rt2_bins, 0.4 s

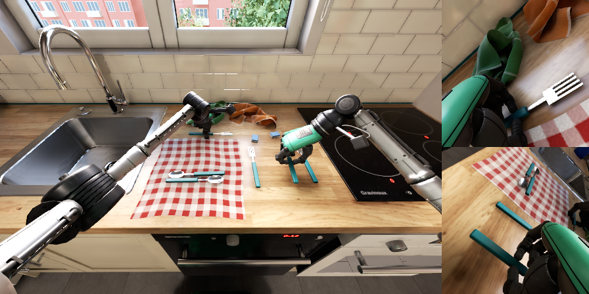R 475 -220 177, 0 -3 -100, 0 100 -3, 4, tips 19 33 107, 18 58 107, 7 45 62, -10 43 56, -22 42 51. L 658 56 147, -2 0 -100, -100 0 2, 3, tips 18 -33 106, 19 -58 108, 7 -45 63, -10 -43 56, -22 -42 51. Base. Head 0 39. Camera 120 0 589, 73 0 -69, 0 -100 0

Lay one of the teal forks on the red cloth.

0 128 128 128 128 128 128 255 128 128 128 128 128 128 128 128 128 128 128 128 128 128 128 128 128 137 128 128 128 254 128 127 128 128 128 128 128 128 128 128 128 128 128 128 128 128 128 128 128 128
